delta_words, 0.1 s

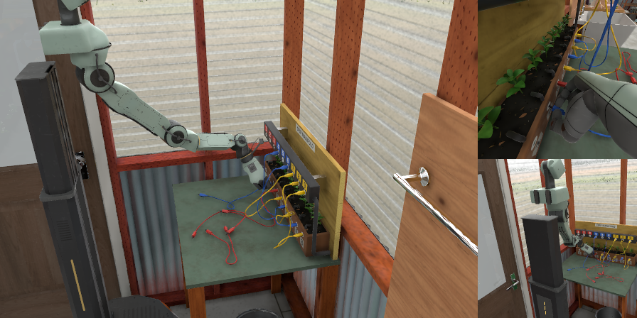R 122 1059 1806, 46 84 28, 20 21 -96, 0, tips 22 42 129, 25 66 131, 8 54 76, -14 52 67. Base. Camera 1121, -1 45 89, 100 2 0

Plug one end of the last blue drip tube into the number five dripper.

R right 2 up 2 away 1 tipaway 0t502522487i504477482m500499501r500500500 B500500500
